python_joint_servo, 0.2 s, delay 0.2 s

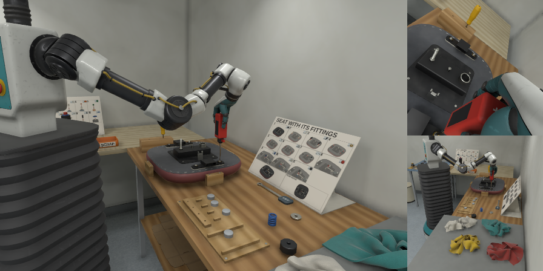R joints 44 39 74 66 -100 -51, 534 -428 229, -1 1 -100, 63 78 0, 36, tips 15 22 124, 21 72 125, 4 73 125, -13 66 121, -27 68 109. Torso joints 399. Base. Camera -493 -847 473, 87 42 -26, 44 -90 2
arm.servo_j([0.768, 0.687, 1.286, 1.144, -1.744, -0.886])
arm.gripper.move(0.036)
arm.move_thumb(0.015, 0.022, 0.124)
arm.move_index(0.021, 0.072, 0.125)
arm.move_middle(0.004, 0.073, 0.125)
arm.move_ring(-0.013, 0.066, 0.121)
arm.move_little(-0.027, 0.068, 0.109)
torso.move(0.399)
base.move(0.000, 0.000, 0.000)

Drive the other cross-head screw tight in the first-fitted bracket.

arm.servo_j([0.763, 0.687, 1.283, 1.145, -1.739, -0.889])
arm.gripper.move(0.021)
arm.move_thumb(0.017, 0.055, 0.113)
arm.move_index(0.020, 0.051, 0.119)
arm.move_middle(0.005, 0.060, 0.121)
arm.move_ring(-0.012, 0.064, 0.121)
